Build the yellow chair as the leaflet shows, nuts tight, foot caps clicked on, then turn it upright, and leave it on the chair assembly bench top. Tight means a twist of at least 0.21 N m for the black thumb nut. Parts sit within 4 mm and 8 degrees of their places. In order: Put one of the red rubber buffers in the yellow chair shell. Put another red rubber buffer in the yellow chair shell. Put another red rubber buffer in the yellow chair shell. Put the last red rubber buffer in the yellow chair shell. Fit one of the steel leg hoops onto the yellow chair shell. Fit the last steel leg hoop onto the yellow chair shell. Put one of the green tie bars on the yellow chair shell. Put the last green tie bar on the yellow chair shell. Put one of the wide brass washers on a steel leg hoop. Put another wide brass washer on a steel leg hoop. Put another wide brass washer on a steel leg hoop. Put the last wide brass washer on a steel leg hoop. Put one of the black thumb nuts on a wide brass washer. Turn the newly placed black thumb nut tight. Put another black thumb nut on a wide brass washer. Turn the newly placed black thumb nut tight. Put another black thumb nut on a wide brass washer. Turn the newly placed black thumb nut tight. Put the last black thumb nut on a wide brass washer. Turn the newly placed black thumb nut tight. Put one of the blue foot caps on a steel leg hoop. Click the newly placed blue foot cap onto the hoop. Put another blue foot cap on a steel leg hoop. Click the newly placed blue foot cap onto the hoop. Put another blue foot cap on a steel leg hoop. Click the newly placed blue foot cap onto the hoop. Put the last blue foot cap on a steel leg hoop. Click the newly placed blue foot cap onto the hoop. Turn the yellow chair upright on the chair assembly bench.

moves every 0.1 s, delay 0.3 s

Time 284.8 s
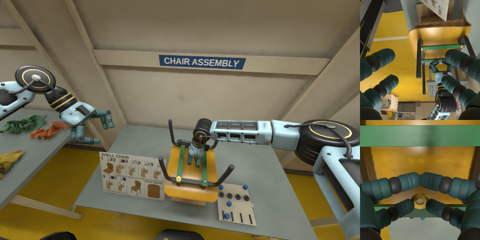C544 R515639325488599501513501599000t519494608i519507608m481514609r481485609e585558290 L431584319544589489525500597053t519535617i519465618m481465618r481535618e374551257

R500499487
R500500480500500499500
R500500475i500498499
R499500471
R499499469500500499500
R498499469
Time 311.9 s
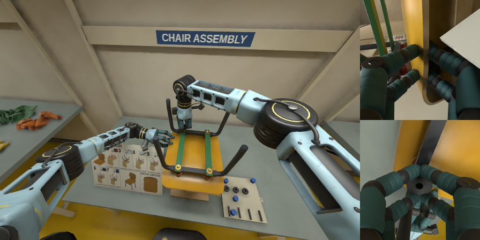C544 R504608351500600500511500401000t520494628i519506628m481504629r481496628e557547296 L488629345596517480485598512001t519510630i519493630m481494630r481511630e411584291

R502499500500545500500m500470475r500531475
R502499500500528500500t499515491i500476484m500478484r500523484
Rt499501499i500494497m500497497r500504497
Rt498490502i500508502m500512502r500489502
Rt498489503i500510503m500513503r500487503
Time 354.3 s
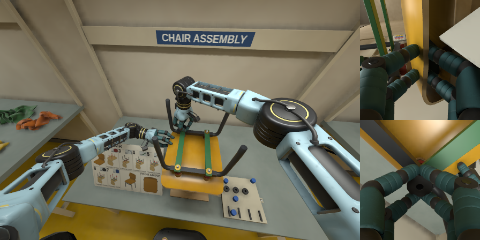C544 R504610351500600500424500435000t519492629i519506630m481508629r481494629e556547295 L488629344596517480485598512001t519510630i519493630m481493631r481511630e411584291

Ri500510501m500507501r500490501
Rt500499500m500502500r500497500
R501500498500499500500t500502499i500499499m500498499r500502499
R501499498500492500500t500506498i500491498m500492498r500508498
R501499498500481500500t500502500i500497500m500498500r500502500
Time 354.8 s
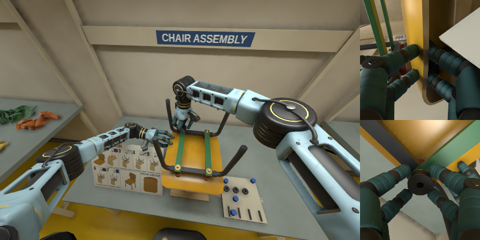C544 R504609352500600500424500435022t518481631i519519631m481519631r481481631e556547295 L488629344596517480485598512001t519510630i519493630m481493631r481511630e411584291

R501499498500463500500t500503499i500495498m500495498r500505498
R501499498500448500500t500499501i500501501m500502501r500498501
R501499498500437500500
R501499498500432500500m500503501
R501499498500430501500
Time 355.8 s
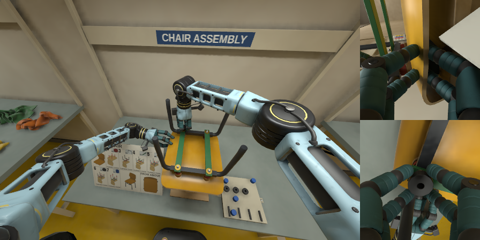C544 R504609351500600499528499404012t518486631i519514631m481514631r481485631e556548295 L488629345596517480485598512001t519510630i519493630m481493631r481511630e411584291

R501499498500531500500i500484493r500514494
R501499498500551500500t500505497i500488494m500491496r500511495
R501498498500563500500t500506498i500490496r500510496
R501498498500568500500t500508497i500489495m500487495r500511495
R501498499500570500500t500512495i500485493m500483492r500513494
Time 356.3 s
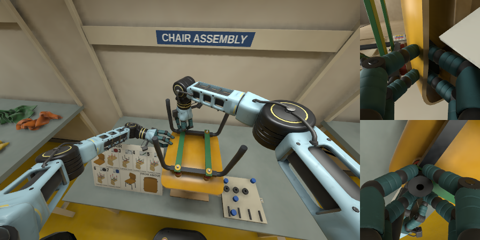C544 R504610351500600500535500406003t518490630i519510630m481510630r481490630e557549295 L488629344596517480485598512001t519510630i519493630m481493631r481511630e411584291

R501498499500569500500t500513494m500480490r500514493
R501497499500559500500t500509496i500487494m500485493
R501497498500545500500t500507497i500490495m500488495r500508496 Lt499474483m500534476
R500497498500528500500t500506498i500493497m500489496r500506497
Rt499504499i500496498m500491497r500503499
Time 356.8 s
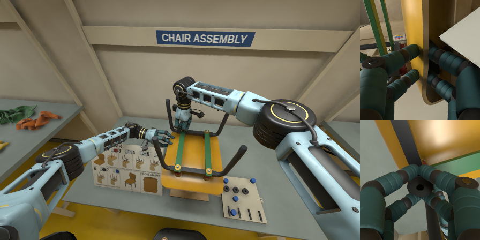C544 R504610351500600500456500410000t519492629i519506629m481509629r481495628e557548295 L488629344596517480485598512001t519510630i519493630m481493631r481511630e411584291

Rt499503499i500498499m500493497r500502499 Lm500533477
Rt499503499i500500499m500495498r500499500
Rt500502500i500502501m500496499r500497501
Rt500501500i500503501m500497499r500496501
R501497499i500501501m500499500r500498501
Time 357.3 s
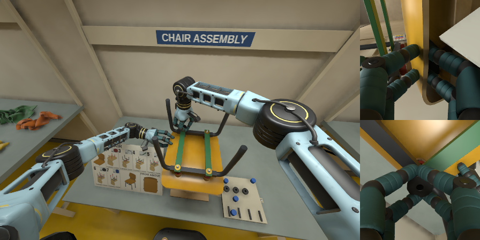C544 R504610351500600500425500434000t519492630i519503628m481509630r481496628e557548295 L488629344596517480485598512001t518510630i519493630m481493631r481511630e411584291

Rt500500499i500500499m500499500r500501500
Rt500498500i500502500m500502500r500498500
Rt500496500i500504500m500504500r500496500
Rt499491501i500512501m500508500r500488501
Rt499490501i500516502m500510500r500484502
Rt500494500i500520502r500481503
Rt500498500i500520502m500502500r500481503
Ri500516502r500489502
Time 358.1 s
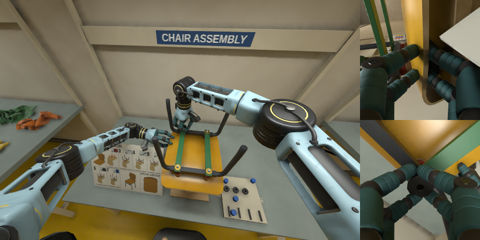C544 R504610351500600499424500434000t519488630i519504628m481513631r481496628e557548295 L488629344596517480485598512001t518510630i519493630m481493631r481511630e411584291

Ri500502501r500500501
Ri500495500r500504500
Ri500493500r500505500
hold
hold
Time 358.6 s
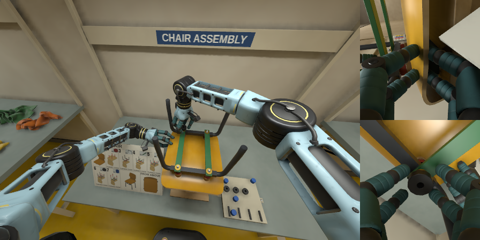C544 R504609352500600500424500435029t519481631i519526631m481520631r481476631e557548295 L488629344596517480485598512001t518510630i519493630m481493631r481511630e411584291

hold
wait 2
R501488498
R502477495
R509469482501496500500
R517469466500492500500e539476495
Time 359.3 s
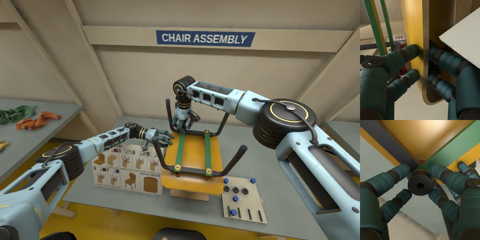C544 R504609352500600500424500435022t519481631i519519631m481519631r481481631e556548295 L488629344596517480485598512001t518510630i519493630m481493631r481511630e411584291

R528475449500486500500
R537484440499483500500
R548491441499479500500
R558495448499476500500
R568497460498474500500
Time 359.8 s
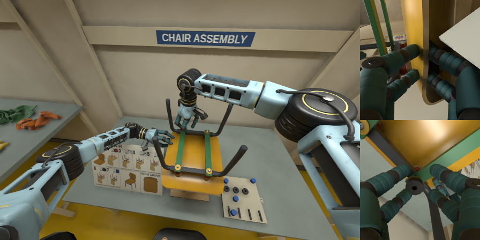C544 R509599342500600501430501429022t519481631i519519631m481519631r481481631e567541294 L488629344596517480485598512001t518510630i519493630m481493631r481511630e411584291

R574498471498472499500
R577499479498472499500
R578501483499471499500
R577508483499468499500
R573518481499464499500
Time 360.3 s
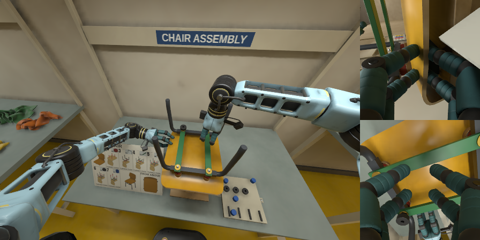C544 R533597325499600501457501410022t519481631i519519631m481519631r481481631e594538283 L488629345596517480485598512001t518510630i519493630m481493631r481511630e411584291

R562535479499460499500
R549550478499456499500e526519465
R532564479500456499500
R518571480500457499500
R508574480500458499500
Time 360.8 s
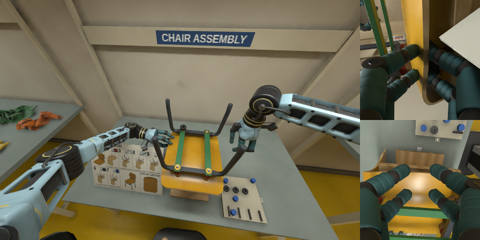C544 R558602319499600501497501400022t519481631i519519631m481519631r481481631e614544265 L487629345596517480485598512001t518510630i519493630m481493631r481511630e411584291

R503575480500459500500
R501576480500459500500
R501577481501460500500e494523508
R500577482501461500500e491522512
R500577484501464500500
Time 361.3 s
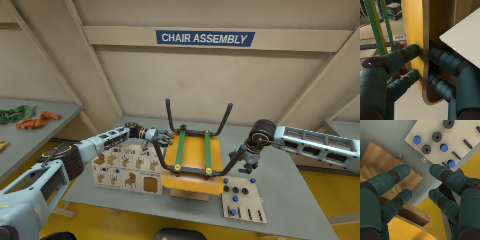C544 R567632311500600499557499418022t519481631i519519631m481519631r481481631e618552259 L488629345596517480485598512001t518510630i519493630m481493631r481511630e410584291

R500576487501468501500
R500573491501474501500
R500562494501481500500
R500548496501487500500
R500530498
